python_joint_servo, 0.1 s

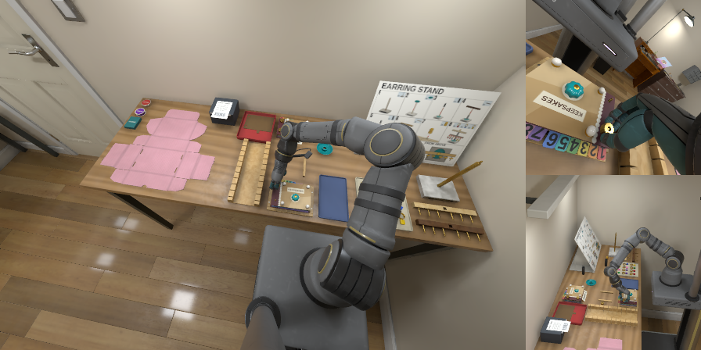R joints 20 57 51 98 -16 70 -124, 357 169 42, 0 0 -100, -94 34 0, 13, tips 11 25 104, 19 51 106, 3 50 105. Torso joints 551. Base. Head 9 60. Camera 6 170 707, 50 8 -86, 16 -99 0
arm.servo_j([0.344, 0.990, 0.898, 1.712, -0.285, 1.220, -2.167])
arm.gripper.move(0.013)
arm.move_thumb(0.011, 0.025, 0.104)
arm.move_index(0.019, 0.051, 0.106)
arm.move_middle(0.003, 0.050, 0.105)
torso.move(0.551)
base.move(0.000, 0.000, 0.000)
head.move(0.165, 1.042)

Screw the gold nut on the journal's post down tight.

arm.servo_j([0.450, 0.932, 0.899, 1.826, -0.168, 1.023, -2.002])
arm.gripper.move(0.000)
arm.move_thumb(0.015, 0.040, 0.100)
arm.move_index(0.017, 0.041, 0.102)
arm.move_middle(0.003, 0.046, 0.103)
